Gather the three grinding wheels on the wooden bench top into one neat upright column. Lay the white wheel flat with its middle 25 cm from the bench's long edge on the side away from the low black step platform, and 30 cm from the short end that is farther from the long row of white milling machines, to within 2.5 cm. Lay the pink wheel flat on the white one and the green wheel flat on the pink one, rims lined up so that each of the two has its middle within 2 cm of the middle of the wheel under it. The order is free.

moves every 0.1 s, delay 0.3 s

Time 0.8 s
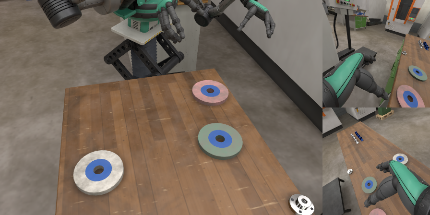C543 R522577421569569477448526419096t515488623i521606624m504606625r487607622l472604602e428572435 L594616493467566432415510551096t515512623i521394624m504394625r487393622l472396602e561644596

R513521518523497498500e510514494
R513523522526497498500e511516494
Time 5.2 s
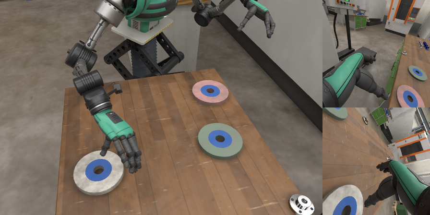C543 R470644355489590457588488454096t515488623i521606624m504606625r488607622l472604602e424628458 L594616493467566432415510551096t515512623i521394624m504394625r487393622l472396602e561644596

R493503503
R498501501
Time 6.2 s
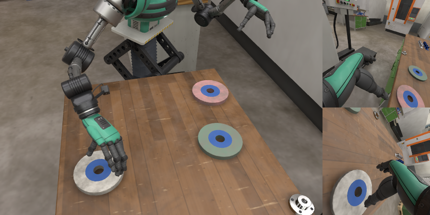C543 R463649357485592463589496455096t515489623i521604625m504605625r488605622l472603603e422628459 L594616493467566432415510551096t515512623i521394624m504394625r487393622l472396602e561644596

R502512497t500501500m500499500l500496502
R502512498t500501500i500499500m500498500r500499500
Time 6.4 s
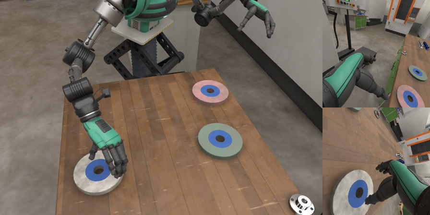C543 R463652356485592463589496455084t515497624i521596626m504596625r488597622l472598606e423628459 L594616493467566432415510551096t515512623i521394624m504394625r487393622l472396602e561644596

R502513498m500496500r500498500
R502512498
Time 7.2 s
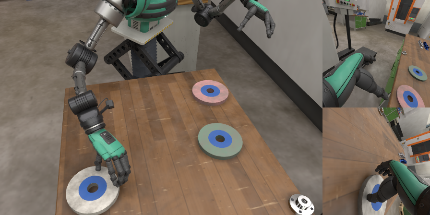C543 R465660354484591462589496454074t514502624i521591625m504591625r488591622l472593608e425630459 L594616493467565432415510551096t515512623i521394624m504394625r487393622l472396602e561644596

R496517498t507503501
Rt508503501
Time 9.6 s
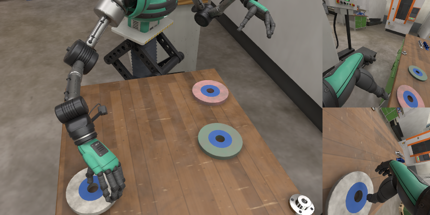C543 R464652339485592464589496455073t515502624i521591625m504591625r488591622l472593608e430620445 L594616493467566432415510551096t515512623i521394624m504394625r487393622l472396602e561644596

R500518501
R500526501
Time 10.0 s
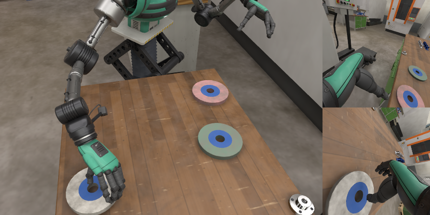C543 R463656339485592463589496455073t515502624i521591625m504591625r488591622l472593608e430621446 L594616493467566432415510551096t515512623i521394624m504394625r487393622l472396602e561644596

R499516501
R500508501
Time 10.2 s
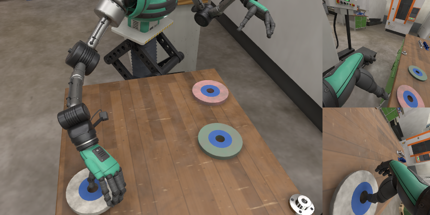C543 R464661339485592464589496455073t515502624i521591625m504591625r488591622l472593608e431622446 L594616493467566432415510551096t515512623i521394624m504394625r487393622l472396602e561644596

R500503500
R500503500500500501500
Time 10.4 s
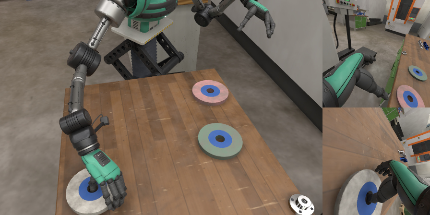C543 R463664339485592463589496455073t515502624i521591625m504591625r488591622l472593608e432623447 L594616493467566432415510551096t515512623i521394624m504394625r487393622l472396602e561644596

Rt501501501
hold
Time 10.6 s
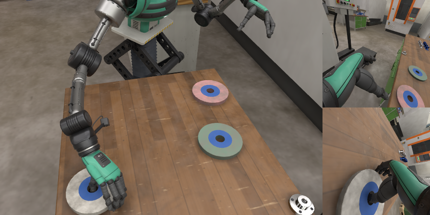C543 R463665339486592463589496455073t514502624i520591625m504591625r488591622l472593608e432623447 L594616493467565432415510551096t515512623i521394624m504394625r487393622l472396602e561644596

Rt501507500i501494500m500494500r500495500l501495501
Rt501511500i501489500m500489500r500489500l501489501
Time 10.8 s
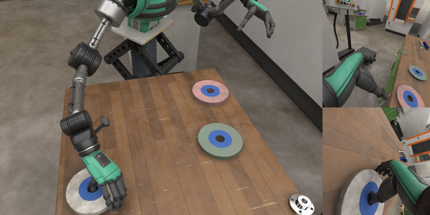C543 R464664339485592463589496455073t514502624i520590625m504591625r488591622l472593608e432623447 L594616493467565432415510551096t515512623i521394624m504394625r487393622l472396602e561644596

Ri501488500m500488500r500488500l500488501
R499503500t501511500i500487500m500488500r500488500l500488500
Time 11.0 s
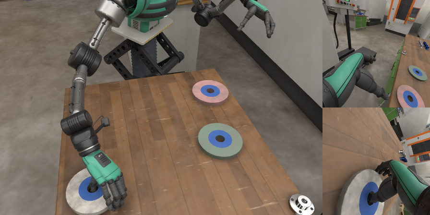C543 R464664339485592463589496455072t514503625i520590625m504590625r488590622l472591608e432623447 L594616493467565432415510551096t515512623i521394624m504394625r487393622l472396602e561644596

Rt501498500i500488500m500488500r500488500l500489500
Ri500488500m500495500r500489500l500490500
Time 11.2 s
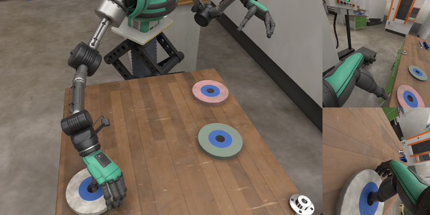C543 R464664339485592463589496455058t514509624i521584625m504581625r488582622l473582609e432623447 L594616493467565432415510551096t515512623i521394624m504394625r487393622l472396602e561644596

Rt501507500i501498500m500498499r500498500l499500500
Rt501525497i500494499m500497498l500503500
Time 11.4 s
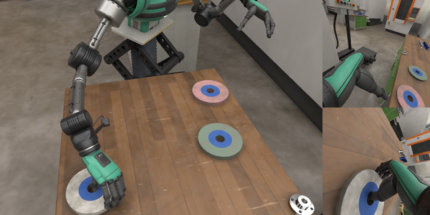C543 R464664339485592462589496455053t515510625i520579625m504577626r488575622l473575609e432623447 L594616493467565432415510551096t515512623i521394624m504394625r487393622l472396602e561644596

Rt502538492i500487497m500494497
Rt502539491i500482497m500490497
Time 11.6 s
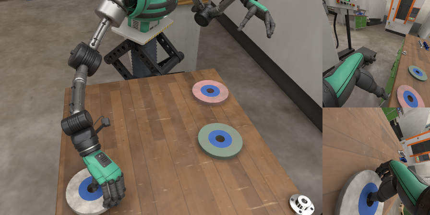C543 R464664339485591462589496455054t515507625i520577626m504575626r488569622l472571609e432623447 L594616493467565432415510551096t515512623i521394624m504394625r487393622l472396602e561644596

Rt502538490i500477495m500484496
Ri500476495m501483496r500496500l500497500
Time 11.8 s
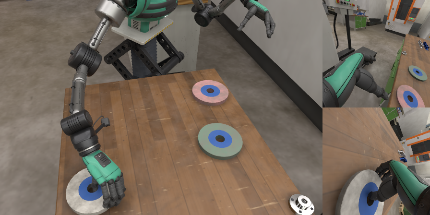C543 R463664339485592463589496455051t515513624i520580625m504578626r488572622l472574609e432623447 L594616493467565432415510551096t515512623i521394624m504394625r487393622l472396602e561644596

R499502500
R499499500
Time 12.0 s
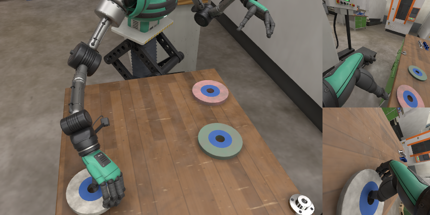C543 R463664339485592463589496455050t515514624i520580625m504578625r488573622l473575609e432623447 L594616493467565432415510551096t515512623i521394624m504394625r487393622l472396602e561644596

R499496500
R499492500r500494498
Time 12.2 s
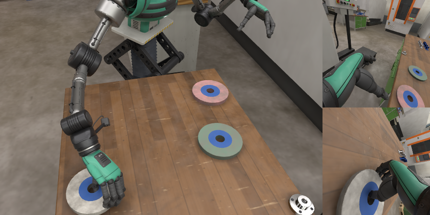C543 R464664339485592463589496455050t515513624i520579625m504577626r487571622l472572609e432623447 L594616493467565432415510551096t515512623i521394624m504394625r487393622l472396602e561644596

R499486500
R500479500
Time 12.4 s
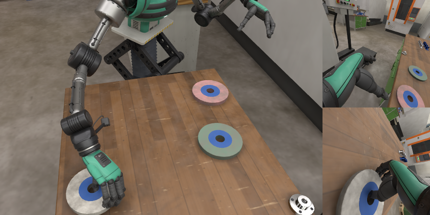C543 R464664339485592463589496455050t516513624i520579625m504577626r487571622l472572609e432623447 L594616493467566432415510551096t515512623i521394624m504394625r487393622l472396602e561644596

R501475500t499540489i500479496m500486497r501497499
R501471501
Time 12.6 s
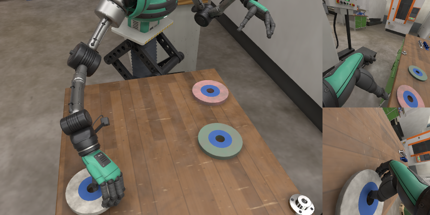C543 R463663339485592463589496455050t517512625i520578625m504576626r487569621l472572609e431623447 L594616492467566432415510551096t515512623i521394624m504394625r487393622l472396602e561644596

R501475501
R500485501t497540489m500487496
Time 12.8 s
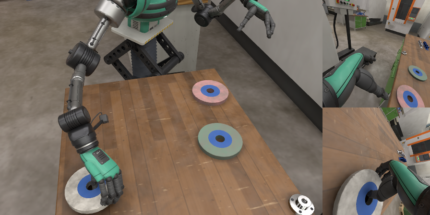C543 R463658339485592463589496455049t518512625i520578625m504575625r487569621l472572609e431622447 L594616493467566432415510552096t515512623i521394624m504394625r487393622l472396602e561644596

R500495501501500501500
hold
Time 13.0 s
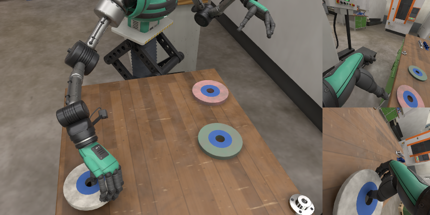C543 R463653339485592463589496455049t518512625i520578625m504575626r488569621l472572609e430620446 L594616493467566432415510551096t515512623i521394624m504394625r487393622l472396602e561644596

hold
Rt496540489
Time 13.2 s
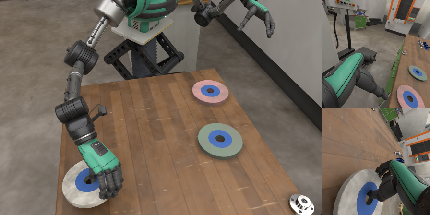C543 R463653339485592463589496455049t518512625i520578625m504575626r488569621l472572609e430620446 L594616493467566432415510551096t515512623i521394624m504394625r487393622l472396602e561644596

hold
hold
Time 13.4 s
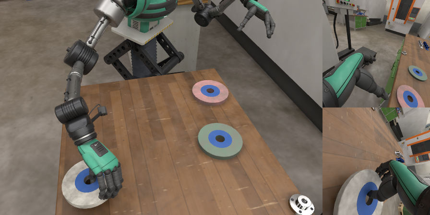C543 R463653339485592463589496455050t517512625i520578625m504575626r488570621l472572609e430620446 L594616493467566432415510551096t515512623i521394624m504394625r487393622l472396602e561644596

R500496501
hold
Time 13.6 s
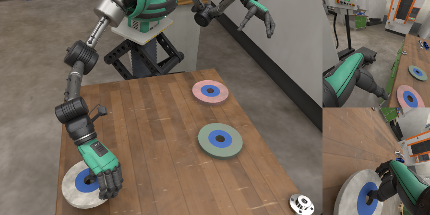C543 R463653339485592463589496455050t516512625i520578625m504576626r488570621l472572609e430620446 L594616493467566432415510551096t515512623i521394624m504394625r487393622l472396602e561644596

hold
hold
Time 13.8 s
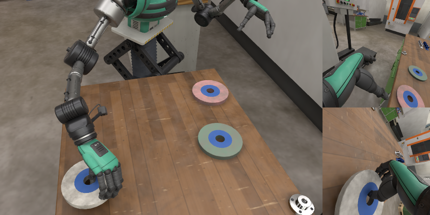C543 R463653339485592463589496455050t516512625i521578625m504576626r488570621l472572609e430620446 L594616493467566432415510551096t515512623i521394624m504394625r487393622l472396602e561644596

R504496511501498502500
R507496522501495502500
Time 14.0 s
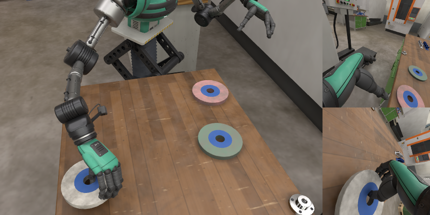C543 R463652339485592463589496455050t516512625i521578625m504576626r488570621l472572609e430620446 L594616493467566432415510551096t515512623i521394624m504394625r487393622l472396602e561644596

R511495534500492501500
R513495540500490501500
R516495547501489501500
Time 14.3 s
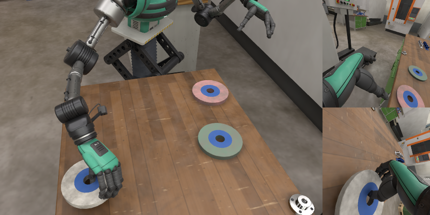C543 R464652341485592463590497456050t515512625i521578625m504576626r488570621l472572609e428621448 L594616492467566432415510551096t515512623i521394624m504394625r487393622l472396602e561644596

R518496550501488501500
R518497553501487501500
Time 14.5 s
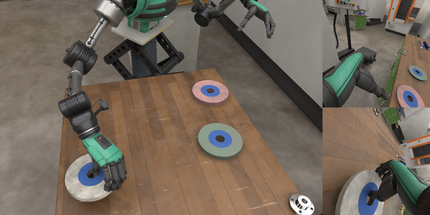C543 R467652348488592462592497462050t515512625i521578625m504576626r488570621l472572609e426625453 L594616492467566432415510552096t515512623i521394624m504394625r487393622l472396602e561644596

R518497553501487501500
R518498553502487501500
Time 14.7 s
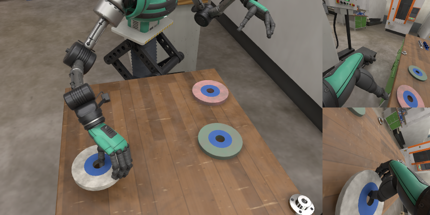C543 R470651357490592461595497469050t515512625i521578625m504576626r488570621l472572609e424628459 L594616493466566432415510552096t515512623i521394624m504394625r487393622l472396602e561644596

R519498553502487501500
R519498553501487501500t497539489m501486496r500497500
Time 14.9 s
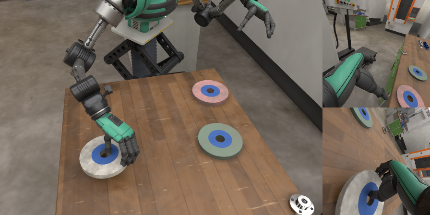C543 R474651367493591460597497478050t515512625i521578625m504576626r488570621l472572609e421631465 L594616493466566432415510552096t515512623i521394624m504394625r487393622l472396602e561644596

R518497553501487500500
R518498553501487500500
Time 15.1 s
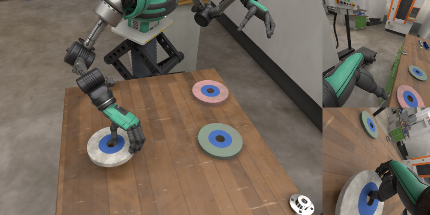C543 R477651378496592460599498486050t515512625i521578625m504576626r488570621l472572609e420633470 L594616493466566432415510552096t515512623i521394624m504394625r487393622l472396602e561644596

R518499552501487501500
R516506547501487501500
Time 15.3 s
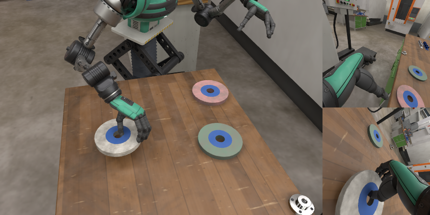C543 R481651388500592460600498495050t514512625i521578625m504576626r488571622l472572609e418634476 L594616493466566432415510552096t515512623i521394624m504394625r487393622l472396602e561644596

R513514538501489501500
R508522523501492501500
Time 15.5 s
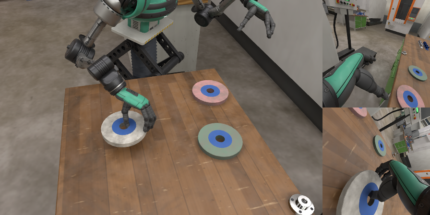C543 R485651398503592460600498504050t514512625i521578625m504576626r488571622l472572609e417635481 L594616493467566432415510552096t515512623i521394624m504394625r487393622l472396602e561644596

R503524510501495501500
R500520502
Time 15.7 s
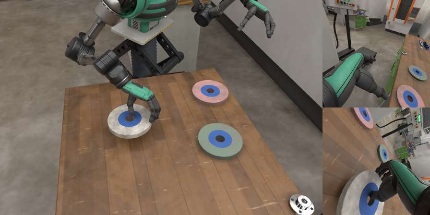C543 R488653407506592461599498512050t514512625i521578625m504576626r488571622l472572609e416635486 L594616493467566432415510551096t515512623i521394624m504394625r487393622l472396602e561644596

R499513501t500539489r501495499
R500505501500499501500
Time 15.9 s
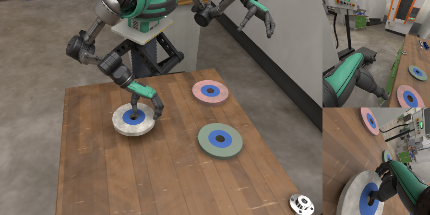C543 R490658411508592461599499517050t513512625i521578625m504576626r488571622l472572609e416636488 L594616493467566432415510551096t515512623i521394624m504394625r487393622l472396602e561644596

hold
R500497501
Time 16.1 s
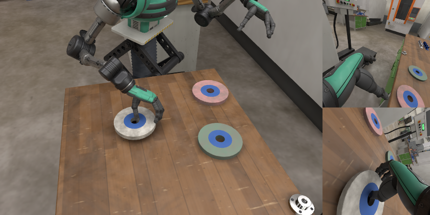C543 R490662411509592462598498518050t513512625i521578625m504576626r488571622l472572609e416636489 L594616493467566432415510551096t515512623i521394624m504394625r487393622l472396602e561644596

hold
R500497501499500501500
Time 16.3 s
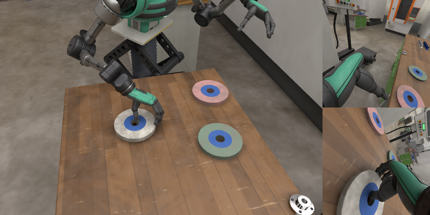C543 R490663411509592462598498519050t514512625i521577625m504576626r488571622l472572609e416636489 L594616493467566432415510551096t515512623i521394624m504394625r487393622l472396602e561644596

hold
hold
R500501500500500500500t500521497i500489498m500493498r500498500
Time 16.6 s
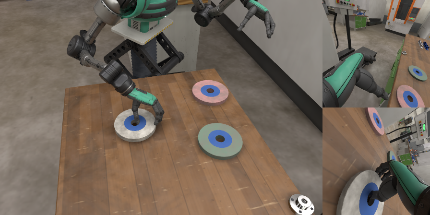C543 R490663411509592462598498519050t514512625i521577625m505576626r488571622l472572609e416636489 L594616493467566432415510551096t515512623i521394624m504394625r487393622l472396602e561644596

R500502500t499500500i500499500m500499500r500499500
Rt500499500i500501500m500501500r500501500l500501500
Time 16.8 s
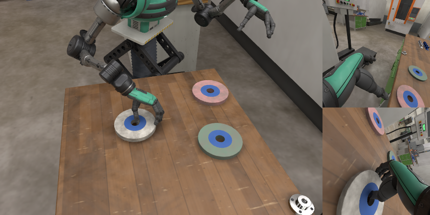C543 R490663411509592462598498519050t514512625i521577625m505576626r488571622l472572609e416636489 L594616493467566432415510551096t515512623i521394624m504394625r487393622l472396602e561644596

Rt499499500i500502500m500502500r500503500l500502500
Rt499499500i500502500m500502500r500504500l500503500
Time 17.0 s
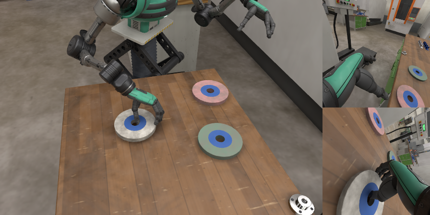C543 R490664411509592462598498519051t515512625i521578625m504577626r488571622l472572609e416636489 L594616493467566432415510551096t515512623i521394624m504394625r487393622l472396602e561644596

Rt499498500i500503500m500503500r500504500l500504500
Rt500494499i500507500m500507500r500512500l500513500
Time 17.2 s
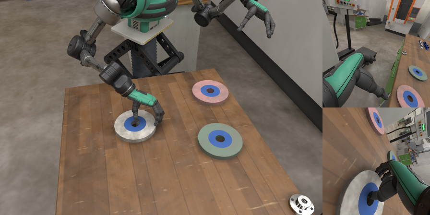C543 R490664411509592462598498519054t515509625i521579626m504578626r488571622l472572609e416636489 L594616493467566432415510551096t515512623i521394624m504394625r487393622l472396602e561644596

Rt501492499i500512500m500512499r500514500l500517499
Rt501494500i500509500r500514500l500514498
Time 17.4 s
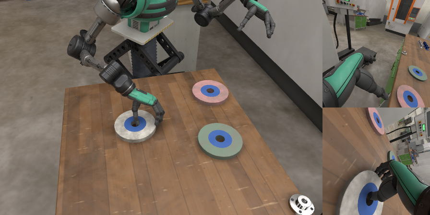C543 R490664411509592462598498519056t514509625i521580625m504579626r488574622l472574609e416636489 L594616493467566432415510551096t515512623i521394624m504394625r487393622l472396602e561644596

Rt501498501i500504500
Rt500501500
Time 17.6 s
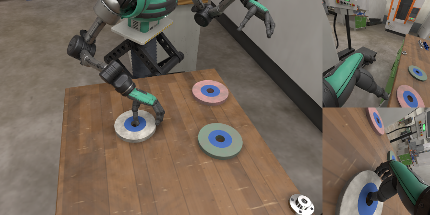C543 R490664411509592462598498519063t514506624i521585626m504583626r488580622l472582610e416636489 L594616493467566432415510551096t515512623i521394624m504394625r487393622l472396602e561644596

Ri500499500
R500501500
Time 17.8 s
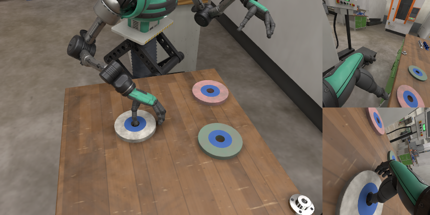C543 R490664411509592462598498519075t515501624i521591626m504590625r488589622l472591608e416636489 L594616493467566432415510551096t515512623i521394624m504394625r487393622l472396602e561644596

hold
hold
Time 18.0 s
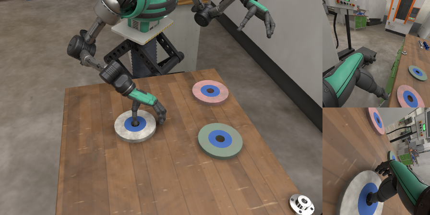C543 R490664411509592462598498519074t515503624i521591626m504591625r488591622l472592608e416636489 L594616493467566432415510551096t515512623i521394624m504394625r487393622l472396602e561644596

hold
R500492500
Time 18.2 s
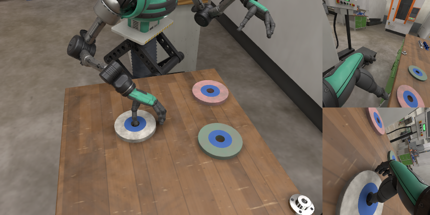C543 R490664411509592462598498519073t515503624i521591626m504591625r488591622l472592608e416636489 L594616493467566432415510551096t515512623i521394624m504394625r487393622l472396602e561644596

R500484500
R500474500500498500500
R503469502500496500500
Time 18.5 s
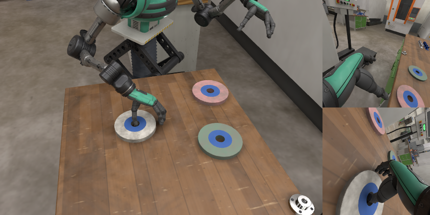C543 R490664411509592462598498519073t515503624i521591626m504591625r488591622l472592608e416636489 L594616493467566432415510551096t515512623i521394624m504394625r487393622l472396602e561644596

R515472512500491500500
R529480523500486500500
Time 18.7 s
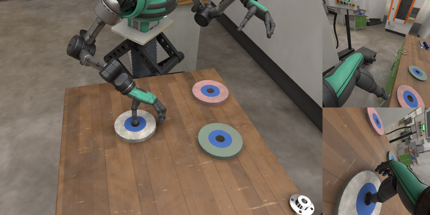C543 R490660411509592462598498519073t515503624i521591626m504591625r488591622l472592608e416635487 L594616493467566432415510551096t515512623i521394624m504394625r487393622l472396602e561644596

R539490532501483499500
R543496536501482499500
